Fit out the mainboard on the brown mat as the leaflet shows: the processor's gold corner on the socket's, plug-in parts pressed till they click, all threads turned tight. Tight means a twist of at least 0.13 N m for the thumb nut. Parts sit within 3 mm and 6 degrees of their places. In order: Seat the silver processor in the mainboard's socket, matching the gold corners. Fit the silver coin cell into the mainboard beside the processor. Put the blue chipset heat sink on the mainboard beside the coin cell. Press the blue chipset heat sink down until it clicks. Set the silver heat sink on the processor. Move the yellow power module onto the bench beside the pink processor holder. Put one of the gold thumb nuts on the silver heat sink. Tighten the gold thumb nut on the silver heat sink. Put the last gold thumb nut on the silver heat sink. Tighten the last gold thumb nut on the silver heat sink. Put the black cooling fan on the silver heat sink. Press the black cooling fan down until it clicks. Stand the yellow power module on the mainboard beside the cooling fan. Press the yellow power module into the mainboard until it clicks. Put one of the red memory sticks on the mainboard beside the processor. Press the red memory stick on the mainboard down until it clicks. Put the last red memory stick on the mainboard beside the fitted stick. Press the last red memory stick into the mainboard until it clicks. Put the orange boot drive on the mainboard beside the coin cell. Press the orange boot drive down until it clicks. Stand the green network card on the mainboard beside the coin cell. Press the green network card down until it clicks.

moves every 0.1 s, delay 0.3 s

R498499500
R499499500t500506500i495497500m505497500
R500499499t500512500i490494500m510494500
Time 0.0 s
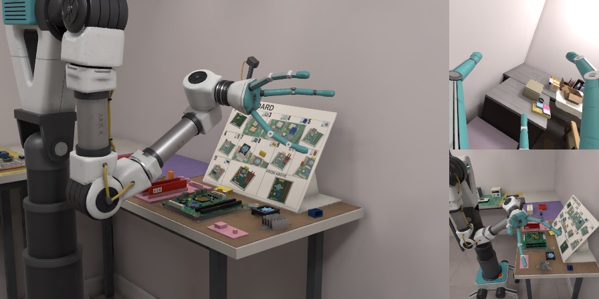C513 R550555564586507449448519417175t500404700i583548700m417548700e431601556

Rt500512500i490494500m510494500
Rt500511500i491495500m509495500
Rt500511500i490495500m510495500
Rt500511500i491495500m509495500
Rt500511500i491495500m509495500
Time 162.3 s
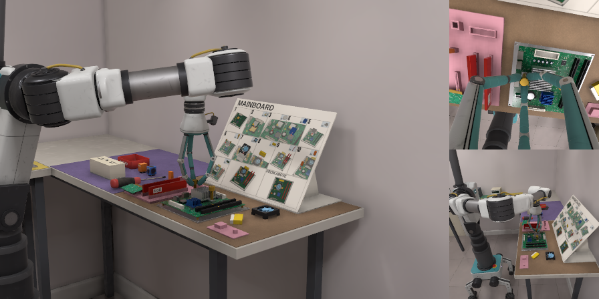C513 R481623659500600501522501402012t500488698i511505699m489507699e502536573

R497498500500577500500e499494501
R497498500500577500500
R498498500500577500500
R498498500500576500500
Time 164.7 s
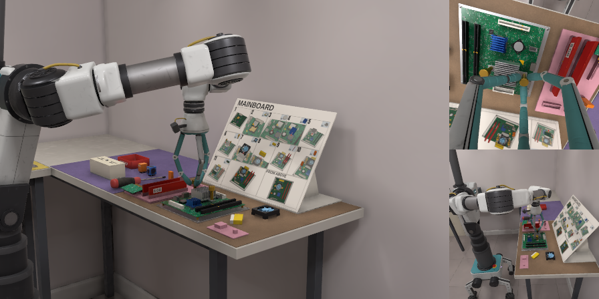C513 R481623659500600500461500592017t500486699i512508700m486507699e501530575

Rt500499500i504501500m499501500
Rt500498501
R498499500500496500500
R498499500500477500500m500501500
R498499500500455500500t500499500
R499498500500437500500e501505499
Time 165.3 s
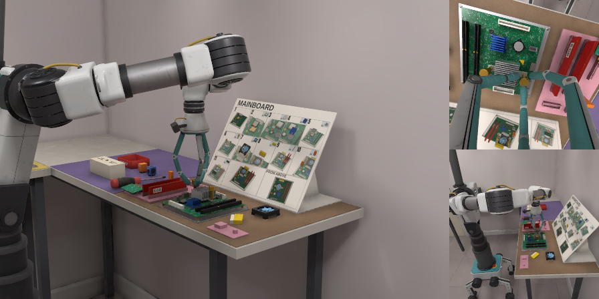C513 R481623659500600500461500592023t500483699i516510700m484509699e501530575

R499498500500429500500
R499498500500426500500
R499499500500424500500
R499499500500424500500e502507496
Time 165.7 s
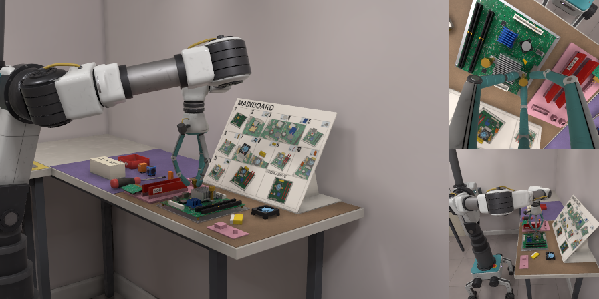C513 R480623659500600500430500571025t500481699i516510700m484509699e501531575

R499499500500424500500
R498499500500424500500
R498499500500423500500
R498499500501423500500e501505497
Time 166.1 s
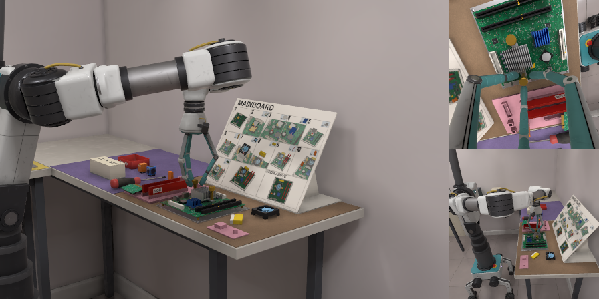C513 R481623659500600500400500498025t500481699i517510700m484509699e502533575

R499499500501423500500
R499498500501424500500
R499498500500424499500
R499499500500424499500
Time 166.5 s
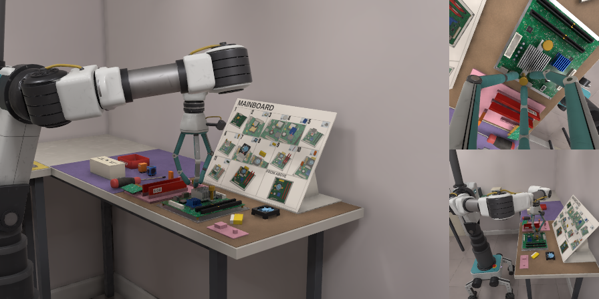C513 R480623659500600500434499425025t500481699i517510700m484509699e502535574

R498499500500424500500e501505498
R498499500500424500500
R499499500500424500500
R499499500500423500500
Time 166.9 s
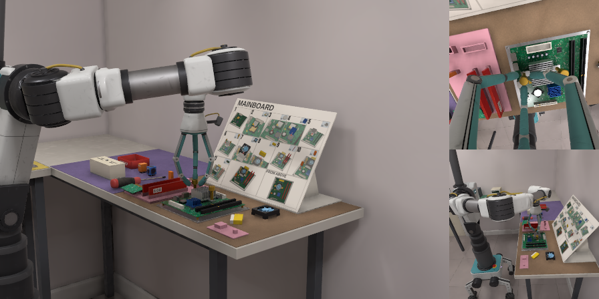C513 R481623659500600500510500401025t500481699i517510700m484509699e502536574

R499499500500423500500e501505497
R499499500500423500500
R499498500500424500500
R499499500500424500500e501505497
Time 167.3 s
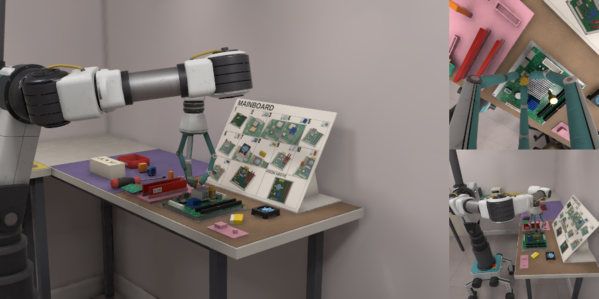C513 R480623659500600500580500440025t500481699i517510700m484509699e503538574

R499499500500424500500
R498499500500424500500
R498498500500424500500t500503500i497498500m502499500e500502500
R498499500500423500500t500505500i495497500m504498500
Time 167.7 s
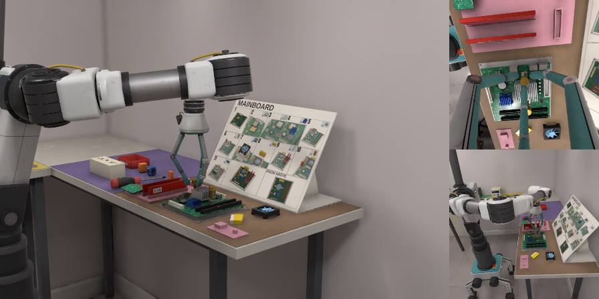C513 R481623659500600500598500518025t500481699i517510700m484509699e503539574

R499499500500427500500t500505500m504498500
R499499500500447500500t500505500i495497500m504498500
R499499500500474500500t500501500i497498499m502499499
R498499500500510500500t500507497i490494495m510494496
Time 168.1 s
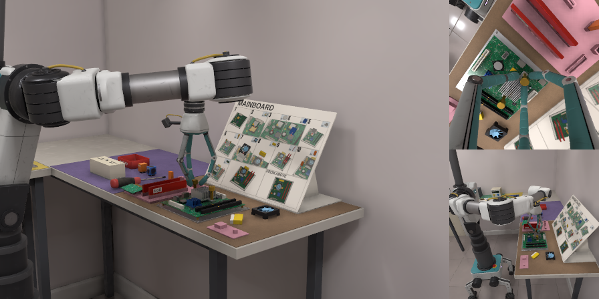C513 R481623659500600500553500585020t500484699i514508700m485508699e503540574

R498499500500540500500t500514494i481488491m519490492
R498499500500560500500t500518492i476485488m524487489e500497498
R499498500500570500500t500517493i476487489
R499498500500574500500t500516494m522486490
